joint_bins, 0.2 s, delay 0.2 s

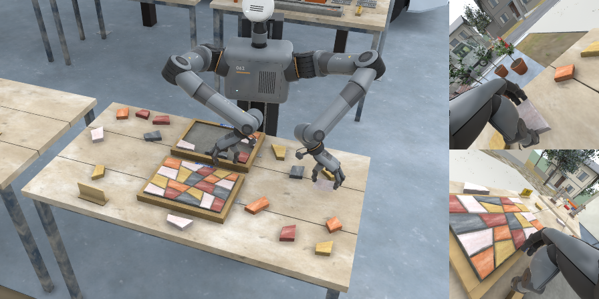R joints 103 40 -104 104 -89 96 -19, 429 -84 40, 0 0 -100, 16 -99 0, 56, tips 17 10 123, 27 83 125, 6 83 125, -13 40 67. L joints 106 76 -119 109 -107 82 -51, 497 318 43, 0 1 -100, -25 -97 -1, 66, tips 17 -3 124, 27 -86 125, 6 -85 124, -13 -42 57. Torso joints 608. Base. Camera 1768 129 1190, -77 -12 -63, -16 99 0

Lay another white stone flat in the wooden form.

127 138 124 118 110 110 86 151 128 128 128 128 128 128 128 128 128 128 128 128 132 118 131 146 124 125 131 135 128 128 128 128 128 128 128 128 128 128 128 128 129 128 128 128
